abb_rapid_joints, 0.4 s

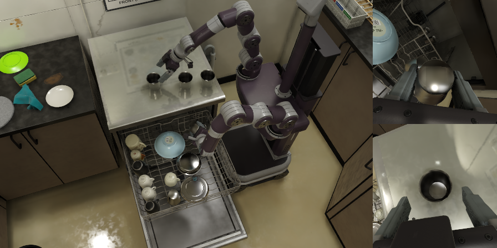R joints 2 13 -4 114 -16 20 22, 538 -227 961, 61 -11 -78, -20 -98 -1, 94. L joints 2 63 -17 120 -104 -60 -113, 428 12 731, -6 -84 -53, -66 -37 65, 59. Torso joints 522. Base. Camera 753 857 2241, -16 -50 -85, -95 31 0
T_ROB_R: MoveAbsJ [2.1,12.9,-4.3,113.7,-15.6,20.3,22.2], vmax, fine, tool0;
T_ROB_R: g_MoveTo 94.0;
T_ROB_L: MoveAbsJ [1.7,62.9,-17.4,120.0,-104.1,-60.3,-113.0], vmax, fine, tool0;
T_ROB_L: g_MoveTo 58.9;
Set_torso [522.3];
Set_base [0.0,0.0,0.0];

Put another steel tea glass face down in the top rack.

T_ROB_R: MoveAbsJ [2.1,14.3,-7.1,115.1,-15.6,20.2,22.2], vmax, fine, tool0;
T_ROB_L: MoveAbsJ [-1.6,66.9,-18.8,128.1,-91.3,-51.9,-143.6], vmax, fine, tool0;
T_ROB_L: g_MoveTo 48.9;
Set_base [0.0,0.2,0.0];
